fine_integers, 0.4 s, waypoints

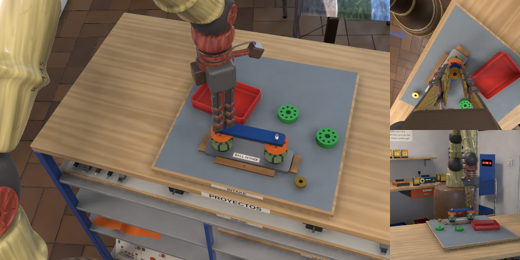R 563 -13 135, 0 -1 -100, 73 69 0, 23. Camera 9 -295 868, 53 34 -78, 43 -90 -9
56295,-1260,13515,12432,28766,-100,2323

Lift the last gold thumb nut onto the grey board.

56251,-1063,13848,3884,31171,-44,1779
